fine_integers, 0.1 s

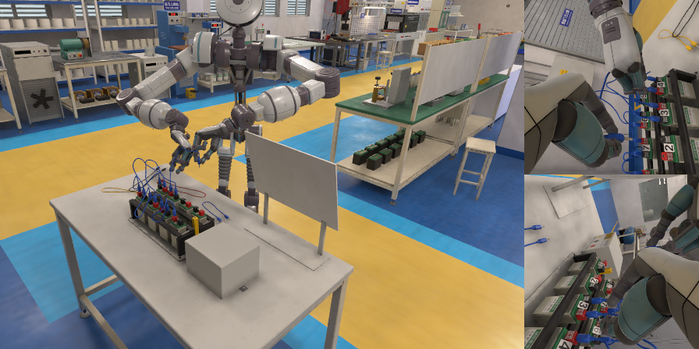R 696 -175 229, 61 -30 -74, 55 83 12, 8, tips 22 38 153, 24 78 155, 8 55 92. L 755 -50 312, 62 -24 -75, 16 97 -17, 0, tips 21 -43 153, 25 -70 155, 9 -56 78. Base. Camera 2100 315 920, -90 -7 -44, -9 100 3
69598,-17464,22890,7496,22823,-1312,828,2157,3769,15306,2371,7819,15469,827,5454,9221,75478,-4959,31236,1251,24342,-2887,0,2082,-4301,15274,2487,-7005,15474,905,-5603,7845,0,0,0

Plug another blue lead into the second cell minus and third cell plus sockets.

68575,-21635,25883,7517,22876,-1316,828,2141,3800,15299,2363,7798,15467,827,5454,9321,76574,-8487,27234,1295,24347,-2775,27,2255,-5459,14956,2658,-5834,15057,906,-5605,7835,-10,-4,0
